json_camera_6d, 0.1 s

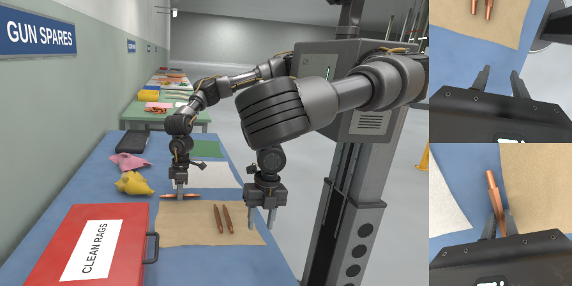R -139 206 1046, -8 95 32, 19 32 -93, 18. L 129 231 747, -7 94 32, 99 2 15, 45. Base. Camera 1351, 7 -95 -32
{"right": {"position": [-0.139, 0.206, 1.046], "rotation": [0.979, 0.013, 0.201, 0.186, 0.324, -0.927], "gripper": 0.018}, "left": {"position": [0.129, 0.231, 0.747], "rotation": [-0.133, -0.328, 0.935, 0.988, 0.024, 0.149], "gripper": 0.045}, "base": [0.000, 0.000, 0.000]}

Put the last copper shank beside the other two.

{"right": {"position": [-0.138, 0.199, 1.043], "rotation": [0.979, 0.015, 0.201, 0.186, 0.324, -0.928], "gripper": 0.009}, "left": {"position": [0.130, 0.231, 0.747], "rotation": [-0.134, -0.328, 0.935, 0.988, 0.024, 0.150], "gripper": 0.045}, "base": [0.000, 0.000, 0.000]}
